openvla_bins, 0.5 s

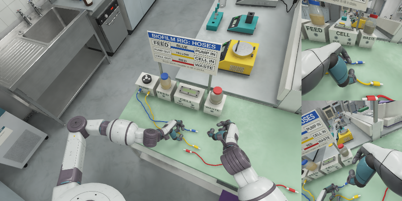R 322 137 930, -38 -7 92, 82 -49 30, 12, tips 24 35 133, 26 81 135, 9 54 93. L 205 207 1168, 76 46 45, -22 84 -49, 11, tips 24 -35 132, 26 -79 134, 9 -55 92. Base. Camera 1153, -18 -52 -83

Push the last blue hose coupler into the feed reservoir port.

128 128 128 128 128 128 28 128 128 128 128 128 128 128 128 128 155 118 134 130 134 138 25 128 128 129 128 126 128 127 128 129 128 128 128
